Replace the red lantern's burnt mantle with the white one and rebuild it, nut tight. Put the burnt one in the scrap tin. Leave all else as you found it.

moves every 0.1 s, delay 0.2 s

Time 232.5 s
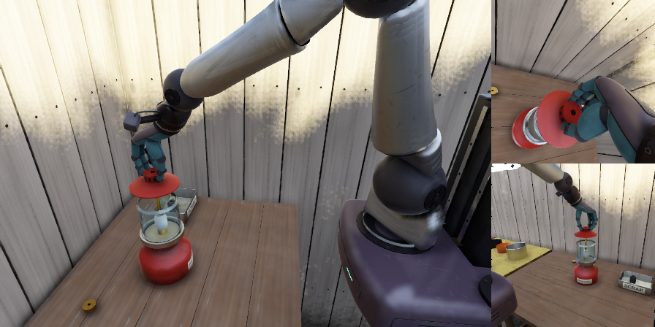C527 R447585400499600502418498557036t514522624i521572625m504574625r488566622l472568609e538488349

R501520500
R501511501
R501504500
hold
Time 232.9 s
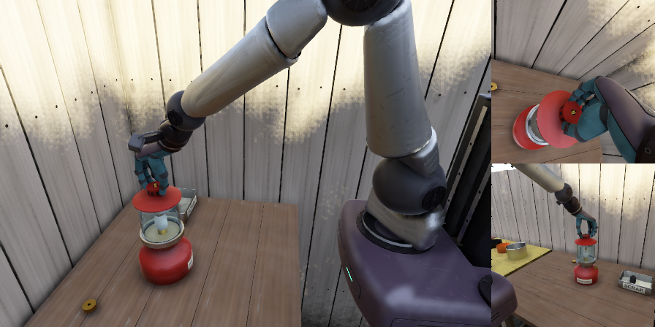C527 R447593400499600502418498557036t514522624i521572625m504574625r488566622l472568609e533490349

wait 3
Rt501510498i500493499m500496499
R501497501t501500500i500499500m500499500
R501492501t500498500i500502500m500502500r500502500l500502500
R501486500t500496500i500504500m500504500r500505500l500505500
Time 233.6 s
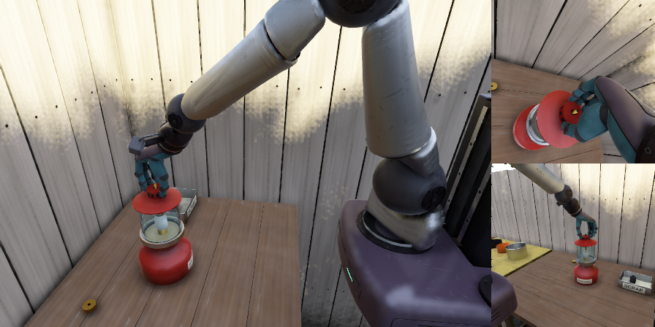C527 R447593400499600502418498557038t515521624i521573626m504574625r488566622l472568609e533490349

R499479498t500490500i500511500m500511500r500516500l500516500
R494477494500498500500t500490500m500509500r500516500l501514500
R484486486500497500500t500494500i500506500m500505500
R474499477500495500500l500504499
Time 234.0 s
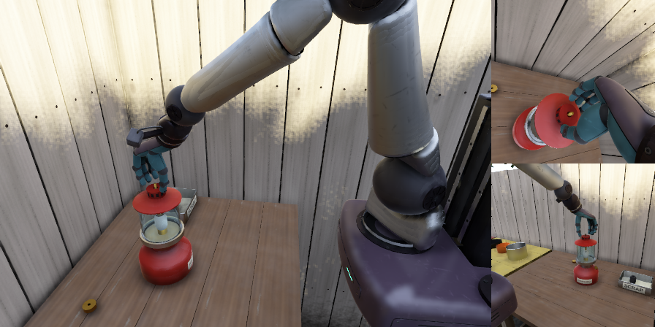C527 R446587400499600502418498556056t515512624i521582626m504583625r487580622l472582610e536489349

R465516469499494500500m500499500
R462527466499493500500t501507500i500495500m500494500r500495500l500496500
R462536466499492500500t501506500i500489500m500489500r500490500l500494500
R463541467500492500500t500505500m500495500r500495500l500494500
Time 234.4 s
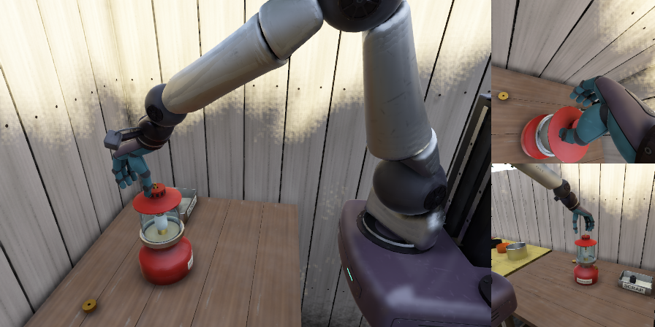C527 R433592388499600501413499550052t515513624i521581626m504581625r488581622l472583609e529493346

R465544469500492500500t500504500m500495500r500495500l500495500
R467547470499491500500l500496500
R469550472499491500500t500504500
R472552475499491500500t500504499i500498499
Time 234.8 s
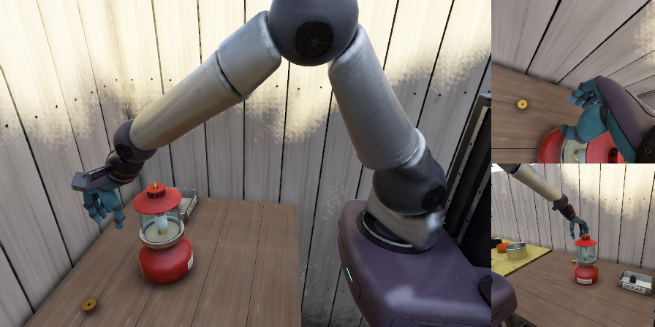C527 R421608377500600501409500541040t515518624i521573626m504574625r488575622l472576609e517503344

R475555478499492501500t500502500i500500499
R479556481499492501500i500501500
R483556485500493501500
R488553489500494501500
